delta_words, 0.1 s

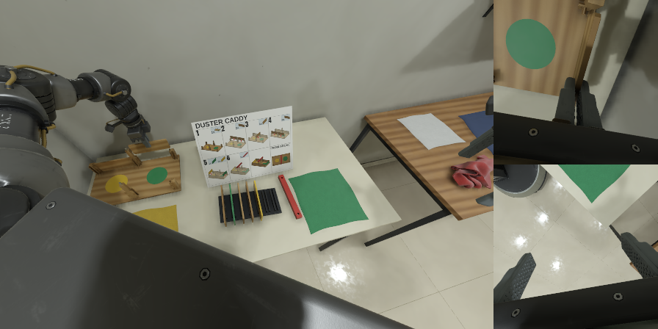R 465 311 195, 0 100 0, 35 0 94, 110. L -443 615 546, 0 100 0, -24 0 97, 5. Head 20 55. Camera 752, 0 82 58, 100 0 0

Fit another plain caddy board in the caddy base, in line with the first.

R away 1 tipaway 0 L left 5 down 7 near 2 ccw 1 close 5
